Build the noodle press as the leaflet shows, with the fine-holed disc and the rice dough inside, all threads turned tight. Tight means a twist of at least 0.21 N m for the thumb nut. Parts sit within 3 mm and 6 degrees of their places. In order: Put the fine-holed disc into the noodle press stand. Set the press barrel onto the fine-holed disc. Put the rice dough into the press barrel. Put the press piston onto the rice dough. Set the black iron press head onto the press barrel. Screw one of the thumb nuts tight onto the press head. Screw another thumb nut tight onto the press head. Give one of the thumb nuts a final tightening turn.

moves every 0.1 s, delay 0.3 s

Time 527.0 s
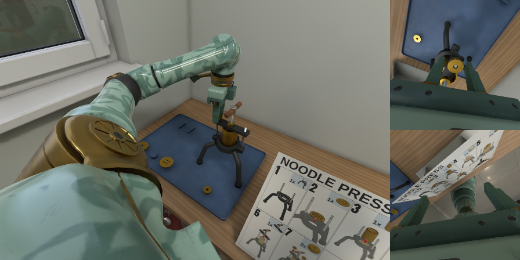C540 R589558281500600500549500413110e592507209 L520593378500600499528501596040e453555358

L499500500500445500500
L499499499500445500500
L500499499500446500500
L500499499500445500500
L500499500501445500500
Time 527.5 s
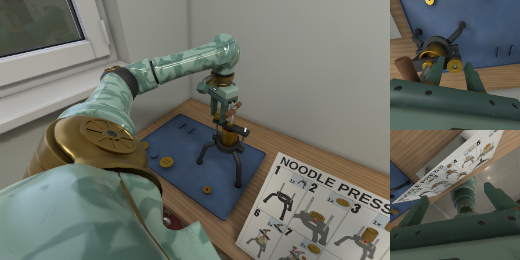C540 R589558281500600500549500413110e592507209 L520593378500600499433501575040e452551359

L500500500501446500500
L499500499500446500500
L500499499500445500500
L500499500500445500500
L500499500500445500500
